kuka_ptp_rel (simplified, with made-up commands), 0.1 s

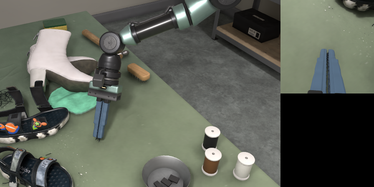R joints 31 -3 -3 70 33 -60 95, 400 -50 31, 38 34 -86, 66 -75 0, 2. Torso joints 667. Camera 625 524 646, -41 -67 -62, -86 51 2

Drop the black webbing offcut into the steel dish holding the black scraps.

PTP_REL {A1 -0.02, A2 -0.12, A3 0.02, A4 0.61, A5 -0.14, A6 -0.42, A7 0.30}
GRIP(4.3)
